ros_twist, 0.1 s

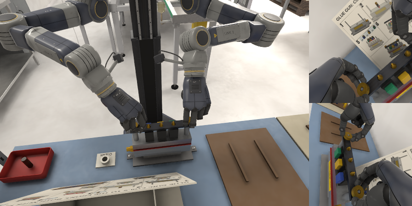R 531 -87 1028, 0 0 -100, 58 81 0, 20, tips 15 29 124, 24 64 124, 6 64 125, -10 40 64, -21 39 58. L 532 85 1029, 0 0 -100, -99 14 0, 19, tips 15 -29 124, 24 -64 125, 6 -63 125, -10 -40 63, -21 -39 58. Base. Camera 920 -44 1483, -72 5 -69, 11 99 -4

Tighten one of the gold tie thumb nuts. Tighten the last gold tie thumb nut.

right_twist: {linear: {x: -0.006, y: 0.006, z: -0.001}, angular: {x: 0.01, y: 0.01, z: -1.37}}
right_gripper: {position: 0.005}
right_thumb: {thumb_x: 0.008, thumb_y: 0.049, thumb_z: -0.016}
right_index: {index_x: -0.001, index_y: -0.019, index_z: -0.005}
right_middle: {middle_x: -0.008, middle_y: -0.033, middle_z: -0.014}
right_ring: {ring_x: 0.000, ring_y: 0.000, ring_z: -0.022}
right_little: {little_x: 0.007, little_y: 0.011, little_z: -0.013}
left_twist: {linear: {x: -0.005, y: 0.013, z: 0.000}, angular: {x: 0.01, y: 0.00, z: -1.34}}
left_gripper: {position: 0.003}
left_thumb: {thumb_x: 0.000, thumb_y: -0.006, thumb_z: -0.010}
left_index: {index_x: -0.006, index_y: 0.020, index_z: -0.010}
left_middle: {middle_x: 0.005, middle_y: 0.013, middle_z: -0.012}
left_ring: {ring_x: 0.000, ring_y: 0.000, ring_z: -0.012}
left_little: {little_x: 0.000, little_y: 0.000, little_z: 0.000}
cmd_vel: {linear: {x: 0.000, y: 0.000}, angular: {z: 0.00}}
